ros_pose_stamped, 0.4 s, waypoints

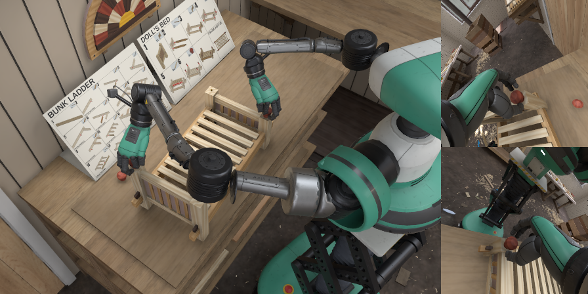R 444 9 213, -1 2 -100, -100 9 1, 39, tips 15 19 124, 24 74 126, 6 74 125, -10 41 66, -21 39 59. L 518 479 275, 0 0 -100, 43 -90 0, 39, tips 16 -20 124, 23 -74 125, 6 -74 125, -10 -41 66, -22 -39 60. Base. Camera -172 722 1320, 44 -37 -82, -64 -77 0
right_pose: {position: {x: 0.4440, y: 0.0091, z: 0.2128}, orientation: {x: -0.674, y: 0.739, z: 0.011, w: 0.004}}
right_gripper: {position: 0.0393}
right_thumb: {thumb_x: 0.0148, thumb_y: 0.0192, thumb_z: 0.1243}
right_index: {index_x: 0.0238, index_y: 0.0736, index_z: 0.1255}
right_middle: {middle_x: 0.0062, middle_y: 0.0735, middle_z: 0.1249}
right_ring: {ring_x: -0.0096, ring_y: 0.0406, ring_z: 0.0660}
right_little: {little_x: -0.0213, little_y: 0.0387, little_z: 0.0593}
left_pose: {position: {x: 0.5176, y: 0.4790, z: 0.2752}, orientation: {x: 0.975, y: 0.221, z: 0.001, w: 0.002}}
left_gripper: {position: 0.0390}
left_thumb: {thumb_x: 0.0156, thumb_y: -0.0200, thumb_z: 0.1240}
left_index: {index_x: 0.0235, index_y: -0.0741, index_z: 0.1255}
left_middle: {middle_x: 0.0060, middle_y: -0.0741, middle_z: 0.1252}
left_ring: {ring_x: -0.0098, ring_y: -0.0407, ring_z: 0.0658}
left_little: {little_x: -0.0215, little_y: -0.0388, little_z: 0.0597}
base: {forward: 0.0000, left: 0.0000, turn_left: 0.000}

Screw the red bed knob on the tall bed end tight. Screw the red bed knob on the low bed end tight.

right_pose: {position: {x: 0.4443, y: 0.0075, z: 0.2129}, orientation: {x: -0.701, y: 0.713, z: 0.002, w: 0.002}}
right_gripper: {position: 0.0392}
right_thumb: {thumb_x: 0.0149, thumb_y: 0.0193, thumb_z: 0.1244}
right_index: {index_x: 0.0237, index_y: 0.0734, index_z: 0.1255}
right_middle: {middle_x: 0.0061, middle_y: 0.0733, middle_z: 0.1249}
right_ring: {ring_x: -0.0096, ring_y: 0.0406, ring_z: 0.0662}
right_little: {little_x: -0.0208, little_y: 0.0388, little_z: 0.0584}
left_pose: {position: {x: 0.5171, y: 0.4775, z: 0.2762}, orientation: {x: 0.966, y: 0.257, z: 0.003, w: 0.002}}
left_thumb: {thumb_x: 0.0155, thumb_y: -0.0202, thumb_z: 0.1239}
left_index: {index_x: 0.0235, index_y: -0.0740, index_z: 0.1255}
left_middle: {middle_x: 0.0055, middle_y: -0.0742, middle_z: 0.1252}
left_little: {little_x: -0.0211, little_y: -0.0392, little_z: 0.0594}
base: {forward: 0.0001, left: 0.0001, turn_left: 0.000}
